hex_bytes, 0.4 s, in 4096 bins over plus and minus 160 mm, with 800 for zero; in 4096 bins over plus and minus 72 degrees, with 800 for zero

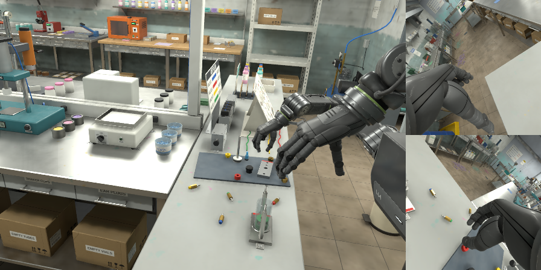R 250 528 1074, -9 100 -3, -98 -9 -15, 22, tips 13 22 105, 20 56 106, 5 56 106, -8 34 56, -18 33 50. L 191 263 467, 0 100 0, 100 0 -3, 81, tips 13 10 103, 18 -89 104, 3 -90 105, -11 -90 102, -24 -88 86. Base. Camera 719, 2 41 91, 100 -5 0

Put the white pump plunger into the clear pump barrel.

36D7FE8057CE805797C558008038008008008008007FF8008008007F28008008008047FF800800800800000800800800800800800800800800800800800800800800800800800
